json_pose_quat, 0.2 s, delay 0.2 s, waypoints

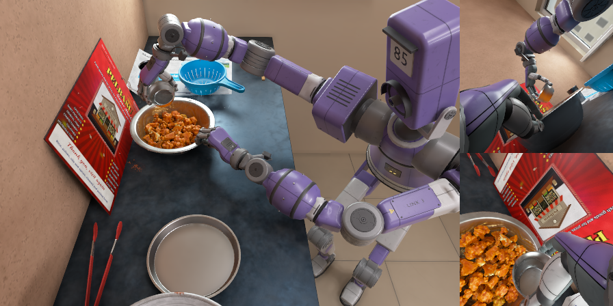R 413 -670 985, -26 -1 -96, 90 -35 -25, 79, tips 14 0 124, 21 94 125, 4 94 126, -13 88 122. L 411 -463 915, 9 -81 -57, -3 57 -82, 3, tips 15 -40 124, 21 -57 126, 4 -58 125, -13 -55 121. Camera 899 128 1652, -49 -49 -72, -71 70 1
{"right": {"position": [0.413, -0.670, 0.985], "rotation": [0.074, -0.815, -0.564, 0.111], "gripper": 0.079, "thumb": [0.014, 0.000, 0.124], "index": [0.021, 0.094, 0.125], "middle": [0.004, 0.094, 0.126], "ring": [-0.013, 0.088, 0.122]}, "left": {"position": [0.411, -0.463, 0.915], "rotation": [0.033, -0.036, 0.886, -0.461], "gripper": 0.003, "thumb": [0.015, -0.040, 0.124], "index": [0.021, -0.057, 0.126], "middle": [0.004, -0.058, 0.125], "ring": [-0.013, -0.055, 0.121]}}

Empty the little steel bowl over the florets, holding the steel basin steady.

{"right": {"position": [0.417, -0.665, 0.989], "rotation": [0.057, -0.803, -0.541, 0.242], "gripper": 0.065, "thumb": [0.015, 0.016, 0.125], "index": [0.020, 0.084, 0.126], "middle": [0.004, 0.090, 0.126], "ring": [-0.013, 0.087, 0.122]}, "left": {"rotation": [0.038, -0.037, 0.887, -0.460], "gripper": 0.000, "thumb": [0.016, -0.049, 0.120], "index": [0.020, -0.050, 0.123], "middle": [0.004, -0.054, 0.123], "ring": [-0.013, -0.054, 0.121]}}
